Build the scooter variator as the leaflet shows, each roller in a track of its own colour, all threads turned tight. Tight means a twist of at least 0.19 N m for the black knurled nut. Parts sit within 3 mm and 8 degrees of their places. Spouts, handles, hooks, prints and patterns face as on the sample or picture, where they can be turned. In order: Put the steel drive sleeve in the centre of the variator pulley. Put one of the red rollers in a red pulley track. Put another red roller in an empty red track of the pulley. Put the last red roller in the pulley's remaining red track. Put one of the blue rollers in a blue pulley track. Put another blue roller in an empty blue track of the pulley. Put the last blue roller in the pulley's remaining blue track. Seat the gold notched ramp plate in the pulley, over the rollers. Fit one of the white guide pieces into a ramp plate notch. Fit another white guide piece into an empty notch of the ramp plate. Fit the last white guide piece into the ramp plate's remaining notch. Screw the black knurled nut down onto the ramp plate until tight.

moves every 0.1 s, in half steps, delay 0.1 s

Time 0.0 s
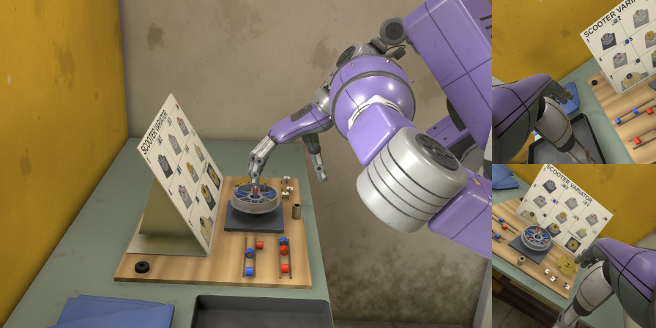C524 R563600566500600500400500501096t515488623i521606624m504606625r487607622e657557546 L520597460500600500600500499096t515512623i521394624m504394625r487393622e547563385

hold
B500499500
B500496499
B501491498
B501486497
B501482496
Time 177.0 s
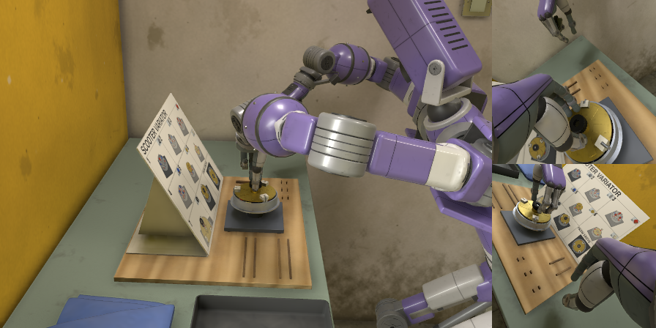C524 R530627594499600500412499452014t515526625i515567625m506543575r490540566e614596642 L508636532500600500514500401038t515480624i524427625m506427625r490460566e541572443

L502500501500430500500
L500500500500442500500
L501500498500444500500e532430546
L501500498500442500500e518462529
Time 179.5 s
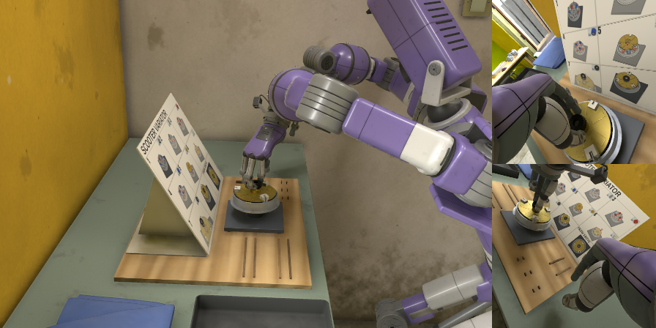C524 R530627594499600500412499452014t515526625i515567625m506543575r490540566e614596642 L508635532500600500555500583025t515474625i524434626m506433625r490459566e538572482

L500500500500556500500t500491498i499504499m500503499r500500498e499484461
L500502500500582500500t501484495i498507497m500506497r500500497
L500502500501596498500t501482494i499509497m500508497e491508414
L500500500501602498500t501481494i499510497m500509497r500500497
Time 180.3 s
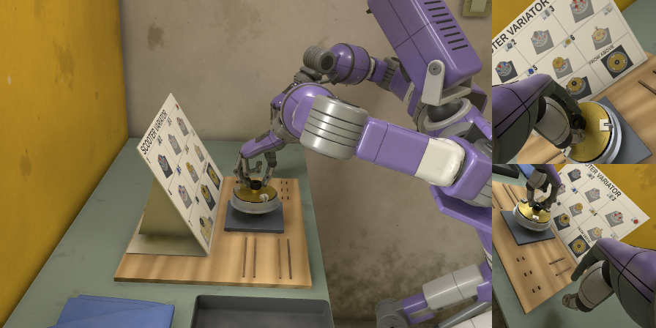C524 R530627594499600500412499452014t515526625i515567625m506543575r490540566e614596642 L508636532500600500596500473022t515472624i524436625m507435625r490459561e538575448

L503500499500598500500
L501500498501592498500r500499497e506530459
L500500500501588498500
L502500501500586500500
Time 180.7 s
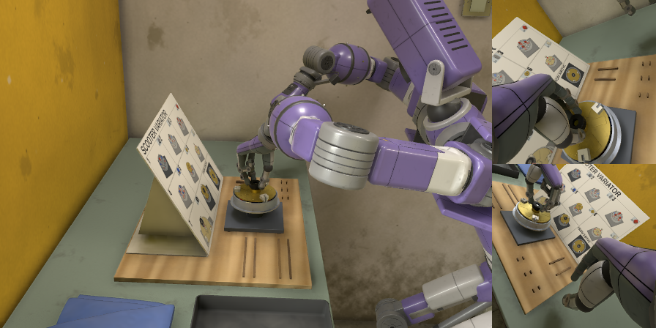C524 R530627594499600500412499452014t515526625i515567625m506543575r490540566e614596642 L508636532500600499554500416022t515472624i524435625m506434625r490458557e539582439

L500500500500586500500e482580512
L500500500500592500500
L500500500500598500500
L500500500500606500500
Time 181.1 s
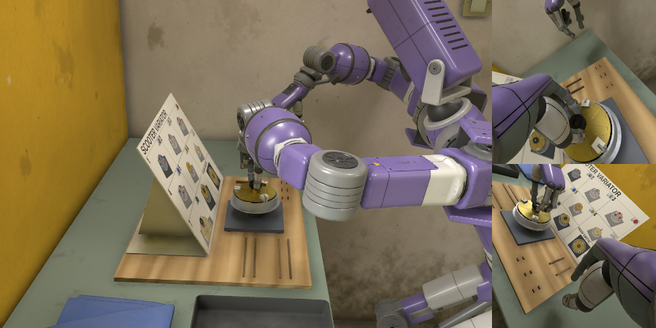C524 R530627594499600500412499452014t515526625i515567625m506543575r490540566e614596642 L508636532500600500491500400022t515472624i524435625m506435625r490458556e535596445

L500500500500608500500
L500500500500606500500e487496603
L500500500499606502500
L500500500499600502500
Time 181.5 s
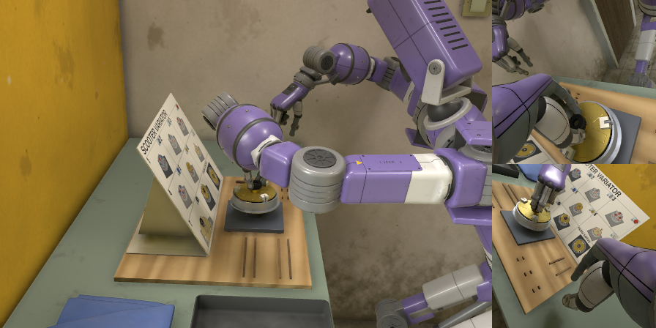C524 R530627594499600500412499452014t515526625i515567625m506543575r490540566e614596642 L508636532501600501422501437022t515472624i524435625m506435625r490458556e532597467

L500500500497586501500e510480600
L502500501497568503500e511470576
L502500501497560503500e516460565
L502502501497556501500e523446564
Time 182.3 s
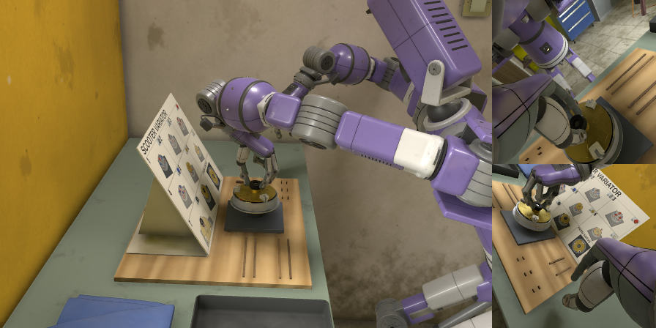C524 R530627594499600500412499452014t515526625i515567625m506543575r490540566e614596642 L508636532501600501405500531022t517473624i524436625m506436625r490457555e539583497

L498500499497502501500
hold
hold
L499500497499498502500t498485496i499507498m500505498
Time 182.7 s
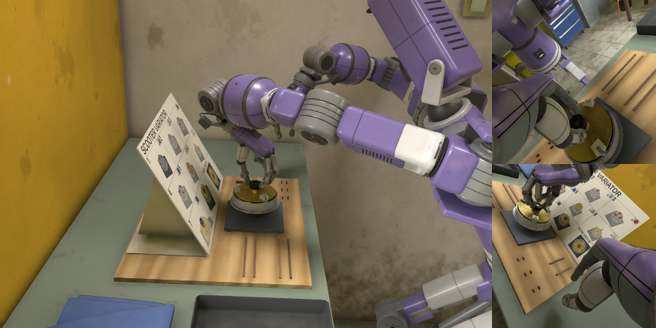C524 R530627594499600500412499452014t515526625i515567625m506543575r490540566e614596642 L508636532501600500405501533022t517473624i524435626m506436625r490457555e539583498

L501500498499496502500t499495499i500502499m500502499
Lt500501500i500499500m500499500
L498500499499496502500t500501500i500498500m500499500
L498500499499474502500t500501500i500498500m500498500
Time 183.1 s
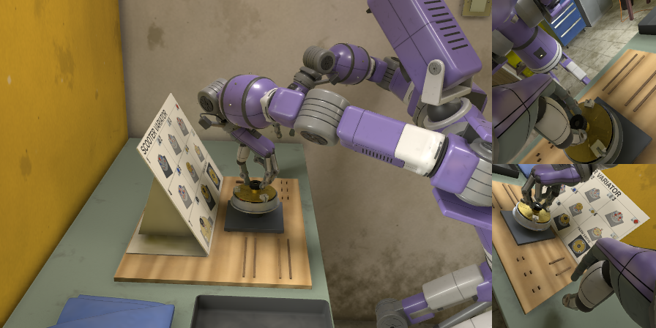C524 R530627594499600500412499452014t515526625i515567625m506543575r490540566e614596642 L508636532501600501405501531025t517475625i524434625m506435625r490457555e539583497

Re498500499 L499502497497448501500t500502500i500497500m500497500e483502454
Re500498500 L499502497497424501500t500505500i500493500m500494500r500501502e472510417
L499502497499406502500t499506500m500494500r500501505e469520385
L499498497500398500500t499503500i500496500m500495500r500501506e479518371
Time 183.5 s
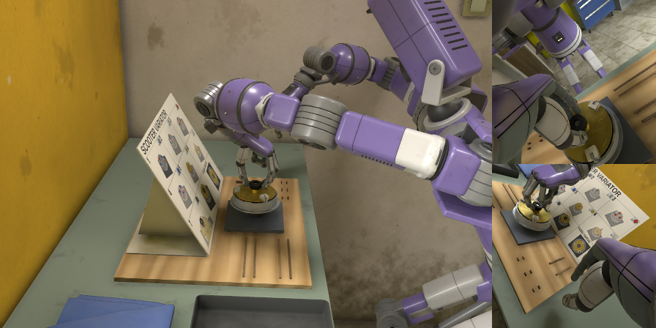C524 R530627594499600500412499452014t515526625i515567625m506543575r490540566e615595642 L508636533500600500401500488033t517478625i524429626m506430625r490457556e534585480

L499498497500394500500r500501505
L498498499502396501500t499499500r500501505
L498498499502396501500r500501504
L501500498502396501500r500501504e526462402
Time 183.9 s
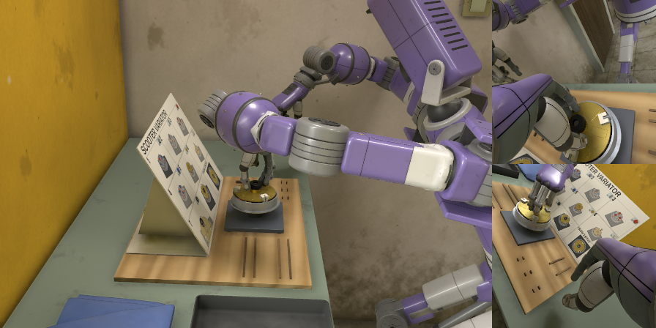C524 R530627594499600499412499452014t515526625i515567625m506543575r490540566e615595642 L508636532500600500438500422038t516480625i524427626m506427625r490459563e534584455

L500502500502396501500
L500500500500402500500e537426453
L501500498500406500500
L501500498502422501500
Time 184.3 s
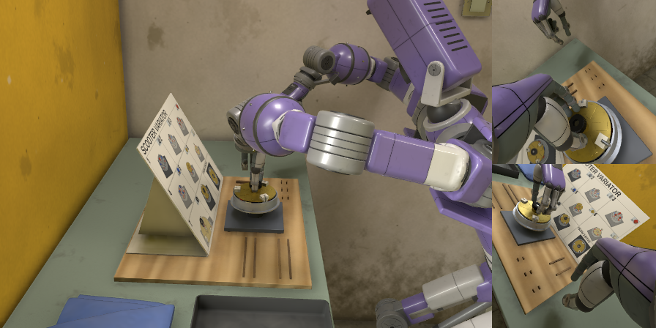C524 R530627594499600500412499452014t515526625i515567625m506543575r490540566e614595642 L508636532500600499510499400038t515480625i524427626m506427625r490460566e542568445

L502502501502442501500e539410536
L500500500500452500500e537420546
L501500498500454500500e525452532
L501502498500452500500e509484515
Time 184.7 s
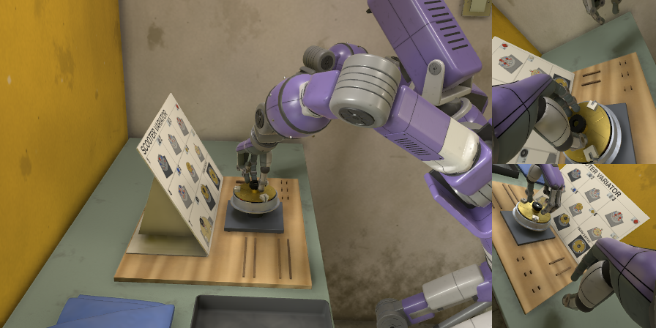C524 R530627594499600500412499452014t515526625i515567625m506543575r490540566e614595642 L508636532500600500551500414038t515480625i524427626m506427625r490460566e549553452

L498500499500444500500e502494512
L497498501500438500500e496500514
L499500502500434500500e487512516
L499500502500420500500e473532523
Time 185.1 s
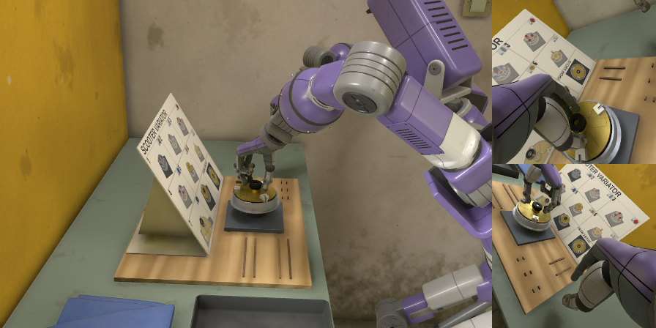C524 R530627594499600500412499452014t515526625i515567625m506543575r490540566e614595642 L508636532501600500585499448038t515480625i524427626m506427625r490460566e548553455

L497500501500404500500e462548534
L497500501499396502500e457560551
L500500500499396502500e456572562
L502500501500394500500e467564573
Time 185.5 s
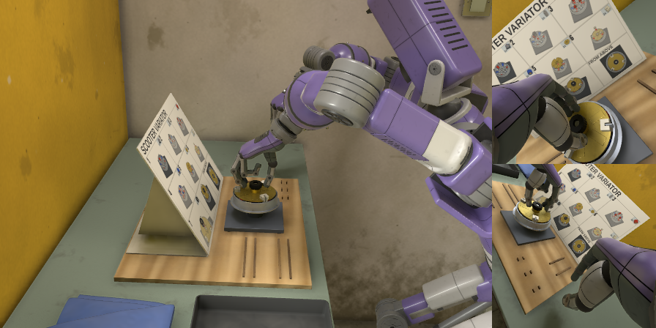C524 R530627594499600500412499452014t515526625i515567625m506543575r490540566e614595642 L508636532500600500600500509038t515480625i524427626m506427625r490460566e540565465

L502502501501398498500
L504502502498412499500e499514578
L502502501498432499500e507500560
L500502500500464500500
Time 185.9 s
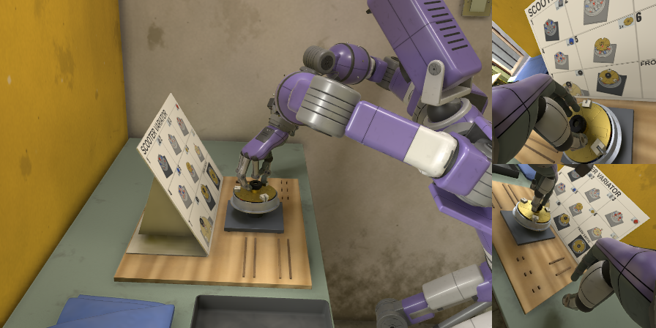C524 R530627594499600500412499452014t515526625i515567625m506543575r490540566e614595642 L508636532500600500570500571038t515480625i524427626m506427625r490460566e538570480

hold
L501500498500498500500
L502500501
Lt500497500i500504500m500503500
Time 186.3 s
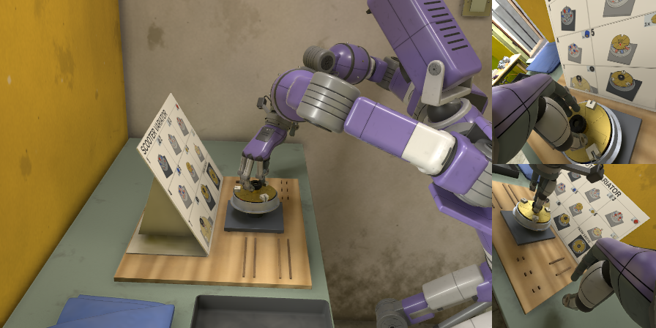C524 R530627594499600500412499452014t515526625i515567625m506543575r490540566e614596642 L508636532500600500562500579038t515480625i524427626m506427625r490460566e538570481

L500500500t500494500i500506500m500505500
L500500500500498500500
L500500500t500495500i500506500m500505500
Lt500495500i500506500m500505500
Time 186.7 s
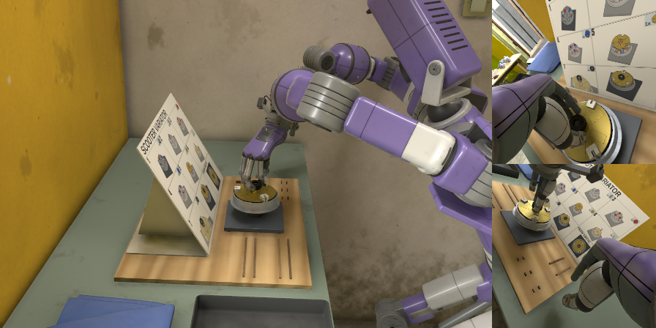C524 R530627594499600500412499452014t515526625i515567625m506543575r490540566e614596642 L508636532500600500561500579028t515475625i524432626m506431625r490460566e538570481

Lt499500500i500506500m500505500
L500500500500504500500t500499500i499502500m501500500
L500500500501528498500t500491498i499504499m500502499r500500499
L500500500501554498500t501483495i498507497m500505497r500500497
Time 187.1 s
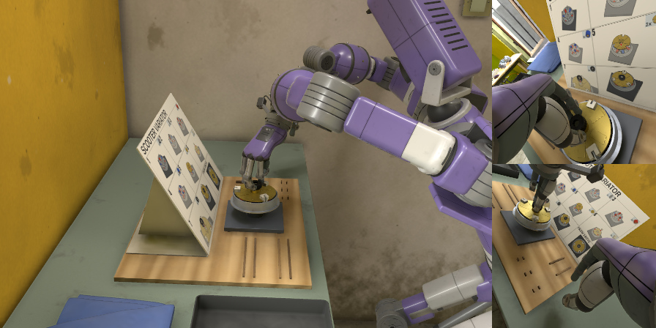C524 R530627594499600500412499452014t515526625i515567625m506543575r490540566e614596642 L508636532500600500568500573025t515474625i524435626m506434626r490460566e538570479

L500502500500578500500t502479493i498511496m499509496
L500500500500596500500t502481494r500500497e493508414
L500500500500602500500t502481494i499511497r500500497
L500500500500604500500
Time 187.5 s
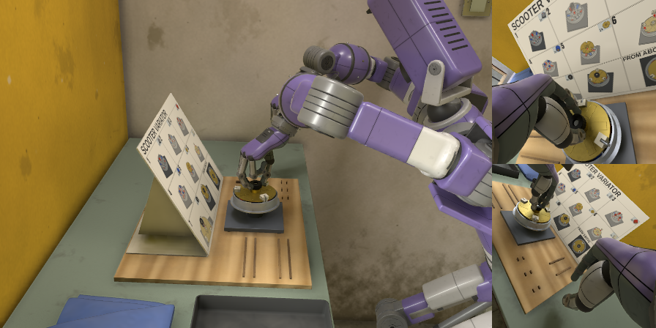C524 R530627594499600499412499452014t515526625i515567625m506543575r490540566e615595642 L508636532500600500597500525022t515472624i523435626m506435625r490459563e537571462

L500500500500604500500r500500497e508520404
L500500500500602500500
L502500501500598500500t501481495r500499497e512526425
L500500500501594498500
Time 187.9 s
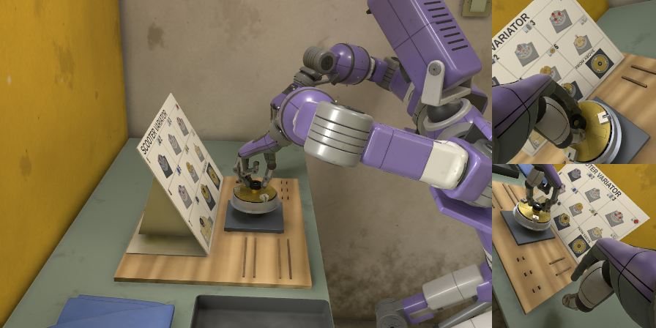C524 R530627594499600500412499452014t515526625i515567625m506543575r490540566e614596642 L508636532500600499587500450022t515472624i524435626m505435625r490459560e539576444

L500500500501590498500
L500500500502586501500r500499498
L500500500502586501500
L500500500500592500500
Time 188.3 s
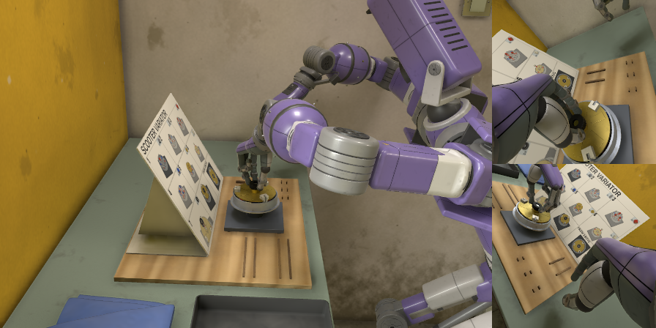C524 R530627594499600500412499452014t515526625i515567625m506543575r490540566e614596642 L508636532500600500537500407022t515472624i524436626m505435625r490458557e539585439

L500500500500594500500
L500500500500600500500
L502500501499604502500
L502500501499604502500e481514592
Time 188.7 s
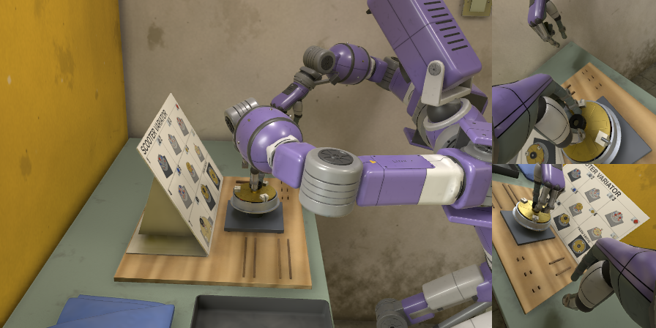C524 R530627594499600500412499452014t515526625i515567625m506543575r490540566e614596642 L508636532500600500467500406022t515472624i524435626m505435625r490458556e534596450

L500500500500604500500
L500500500500606500500
L500500500499600502500e501488616
L502500501498584504500
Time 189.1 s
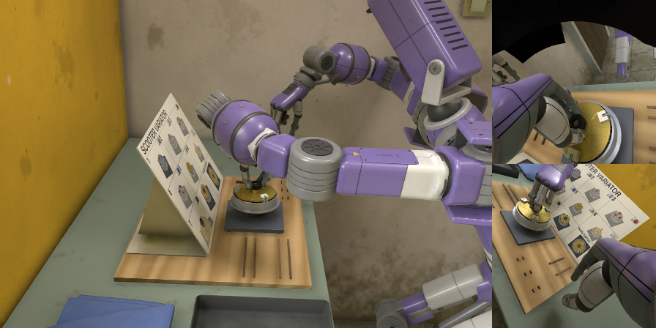C524 R530627594499600500412499452014t515526625i515567625m506543575r490540566e614595642 L508636532501600501410501456022t515472624i524436626m505435625r490458556e532596474

L502500501497568503500e514480575
L502500501497560501500e517460568
L502500501497558501500e522446566
L500500500497558503500t502480494m500506498r500499499e529442569
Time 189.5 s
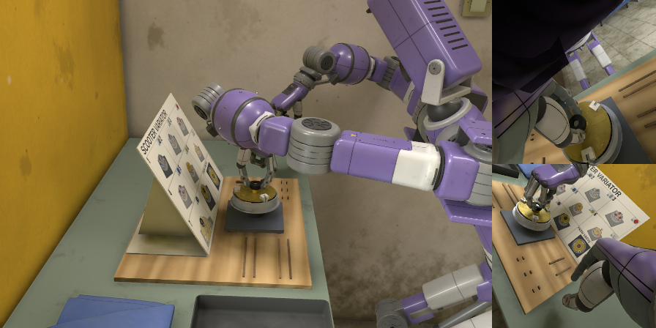C524 R530627594499600500412499452014t515526625i515567625m506543575r490540566e614595642 L508636532501600501401501511022t515473625i524436625m505436624r490458556e535588489

Re500500500 L500500500498548504500e527456555
L498500499499526502500
L499500497
hold
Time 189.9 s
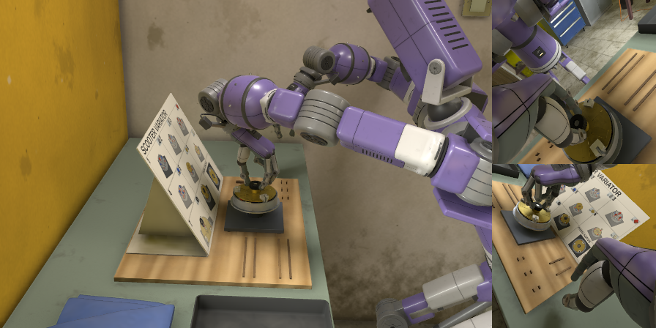C524 R530627594499600500412499452014t515526625i515567625m506543575r490540566e614595642 L508636532501600501405500532022t516473625i524436626m506436625r490457555e539583496

hold
L501500498497498501500t500488497i499506498m500504499
Lt500498500i500501500m500501500
L500500500499498502500t500501500i500499500m500499500
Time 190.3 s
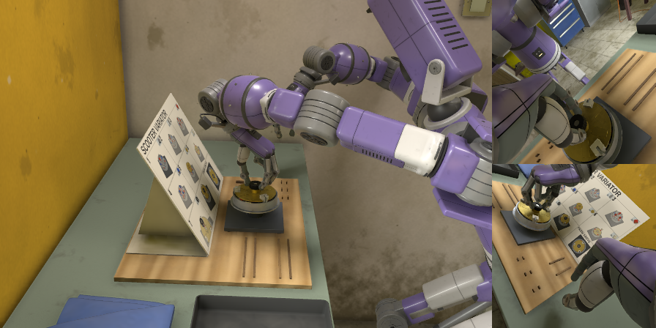C524 R530627594499600500412499452014t515526625i515567625m506543575r490540566e614595642 L508636532501600501405501532023t516473625i524436626m506436625r490457555e539583496

L498500499499494502500t500501500i500498500m500498500
L499500497499474502500t500501500i500498500m500497500
Re498500499 L499502497497452501500t500502500i500497500m500497500e483508454
Re500498500 L499500497498428499500t500506500i500493500m500493500r500501503e475514422
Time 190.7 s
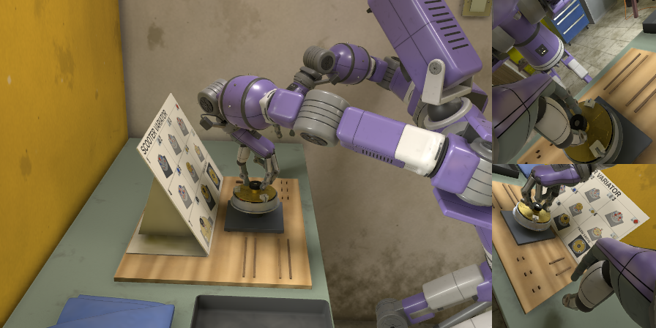C524 R530627594499600500412499452014t515526625i515567625m506543575r490540566e615595642 L508636532500600500402500519028t516476625i525433626m506433625r490457555e537584492

L499500497500408500500t499505499m500495500r500503506e473512395
Re497504501 L498498499502402501500t499503499r500502507e481512381
L500500500502398501500i499499499r500502506
L500500500500398500500t500499500i499500500m501499500r500500505
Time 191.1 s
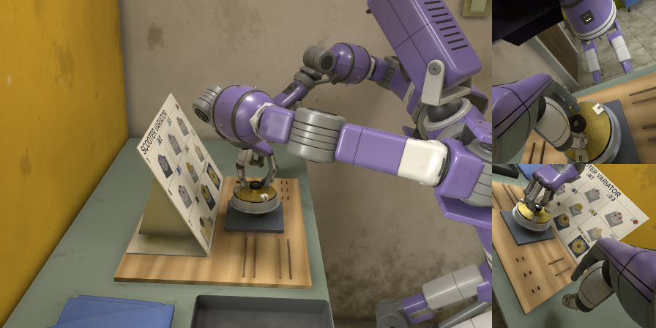C524 R530627594499600500412499452014t515526625i515567625m506543575r490540566e614596642 L508636532500600500412499453038t515480624i525427626m506428625r490459562e533586467

Re500498500 L501498498502398501500e515474393
L501500498502398501500
L501500498502398501500e529448426
L500502500502398501500e537428448
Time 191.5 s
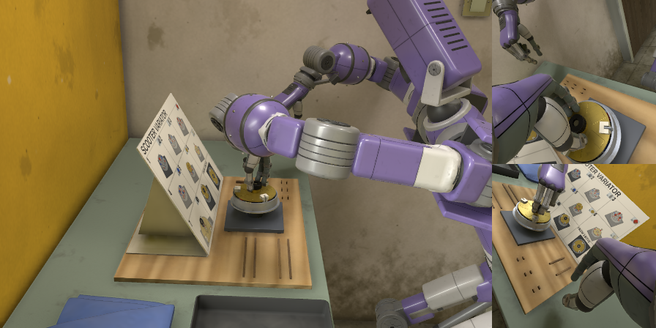C524 R530627594499600500412499452014t515526625i515567625m506543575r490540566e615595642 L508636532499600499468499405038t515480624i524427626m507427625r490459565e538578448

L500500500502402501500e542406483
L501502498502422501500
L501500498502442501500e540410534
L501502498500452500500e537422546
